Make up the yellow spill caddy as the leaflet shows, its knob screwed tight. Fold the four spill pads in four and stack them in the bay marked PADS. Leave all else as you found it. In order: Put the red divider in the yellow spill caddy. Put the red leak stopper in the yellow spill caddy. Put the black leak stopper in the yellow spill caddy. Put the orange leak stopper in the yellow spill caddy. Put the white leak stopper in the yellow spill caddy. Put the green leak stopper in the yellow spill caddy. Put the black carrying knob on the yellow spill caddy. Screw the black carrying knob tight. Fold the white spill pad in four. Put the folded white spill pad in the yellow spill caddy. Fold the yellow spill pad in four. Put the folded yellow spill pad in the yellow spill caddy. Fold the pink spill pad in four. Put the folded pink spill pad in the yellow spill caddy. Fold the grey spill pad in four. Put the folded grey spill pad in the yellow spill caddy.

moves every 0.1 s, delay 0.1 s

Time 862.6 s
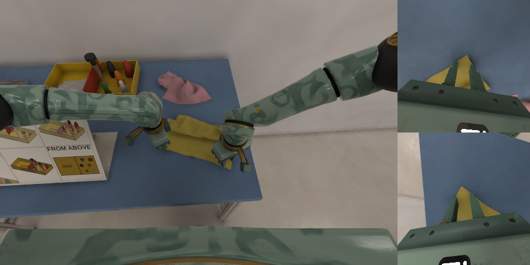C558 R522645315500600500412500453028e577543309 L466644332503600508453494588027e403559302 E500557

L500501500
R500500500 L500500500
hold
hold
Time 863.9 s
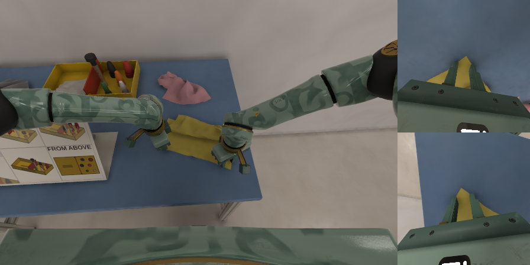C558 R522648316500600500412500453028e577546309 L466647332503600508453494588027e404560302 E500557

hold
R500501500500500499490 L500502500500500500473
R500501500500500500490
R500502499499500500491
R501502499499500500491
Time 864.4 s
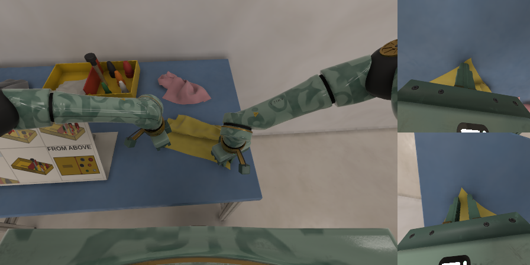C558 R522648316500600501412500453018e577546309 L466647332503600508453494588000e404561302 E500557

R501501499500500500495 L499502500
hold
R501502500
hold
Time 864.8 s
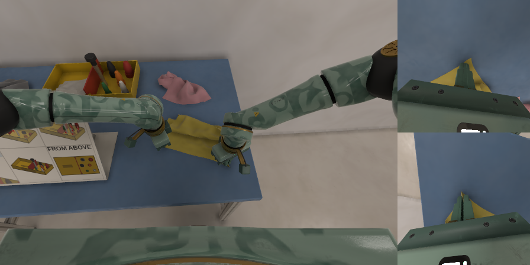C558 R522648316499600500412500453002e577546309 L466647332503600508453494588000e404561302 E500557

R501502499
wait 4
L499503500
hold
L499502500
hold
hold
L499499500
L499497500
L499494500
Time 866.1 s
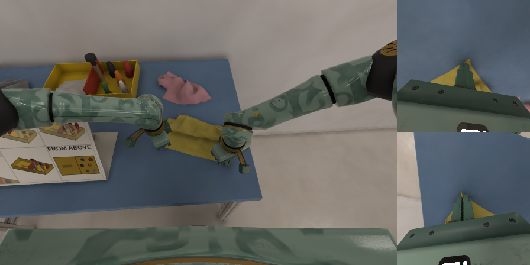C558 R522648316500600500412500453002e577546309 L466647332503600508453494588000e404560302 E500557

L500492501499500501500
L499492503497501502500
L499494505495502502500
L499496505495502501500
